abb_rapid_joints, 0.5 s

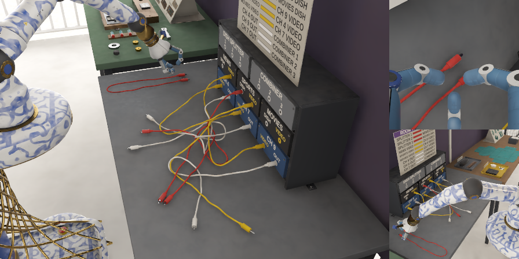R joints -53 62 -30 77 8 21 97, 653 319 868, 54 -2 -84, 40 -87 29, 28, tips 0 -22 133, 19 11 133, -19 11 133. Torso joints 571. Base. Camera 318 -1071 1628, 23 76 -60, 96 -29 -1
MoveAbsJ [-53.2,61.8,-29.9,76.8,8.3,20.6,97.3], vmax, fine, tool0;
g_MoveTo 27.8;
Set_thumb [0.0,-22.0,132.8];
Set_index [18.9,10.8,132.8];
Set_middle [-18.9,11.2,133.0];
Set_torso [570.9];
Set_base [0.0,0.0,0.0];

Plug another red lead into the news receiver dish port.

MoveAbsJ [-52.2,63.5,-29.4,74.5,8.6,20.7,97.1], vmax, fine, tool0;
Set_thumb [0.0,-22.5,133.1];
Set_index [18.9,10.9,132.8];
Set_middle [-19.0,11.2,132.9];
Set_base [0.1,0.0,0.0];
